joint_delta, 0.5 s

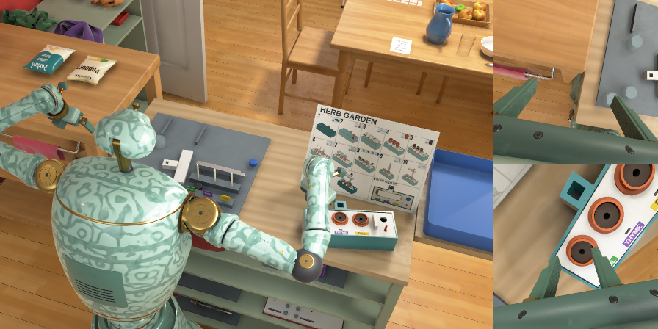R joints 132 105 -97 118 -140 128 -4, 372 -532 114, 14 -9 -99, -49 -87 0, 46. L joints 144 88 -82 144 152 -127 102, 361 332 227, 44 0 -90, 0 -100 0, 110. Torso joints 193. Base. Camera -709 -620 1391, 67 21 -72, 31 -95 2

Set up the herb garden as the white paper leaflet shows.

R484364513582584514719500 B500500500
